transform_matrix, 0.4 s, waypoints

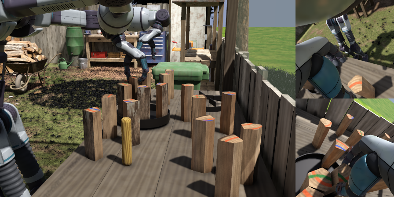R 539 111 1075, 0 0 -100, 87 -49 0, 48, tips 22 23 153, 30 92 155, 6 91 155. L 597 502 1117, 1 0 -100, 79 61 0, 91, tips 22 -2 153, 30 -113 154, 6 -114 154. Base. Camera 563 -1286 1344, 2 97 -26, 100 -2 -1
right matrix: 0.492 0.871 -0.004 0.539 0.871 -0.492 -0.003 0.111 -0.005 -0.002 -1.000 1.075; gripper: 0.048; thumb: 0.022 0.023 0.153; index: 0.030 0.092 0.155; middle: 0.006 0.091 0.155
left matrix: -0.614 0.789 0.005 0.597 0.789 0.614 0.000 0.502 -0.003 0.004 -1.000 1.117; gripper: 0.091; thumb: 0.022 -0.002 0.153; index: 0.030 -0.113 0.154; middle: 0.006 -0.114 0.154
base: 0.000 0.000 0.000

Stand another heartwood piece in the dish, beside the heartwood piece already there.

right matrix: 0.492 0.870 -0.003 0.527 0.870 -0.492 -0.005 0.117 -0.006 0.000 -1.000 1.070; gripper: 0.033; thumb: 0.025 0.058 0.144; index: 0.030 0.067 0.149; middle: 0.007 0.079 0.151
left matrix: -0.614 0.789 0.006 0.596 0.789 0.614 0.000 0.503 -0.004 0.004 -1.000 1.116
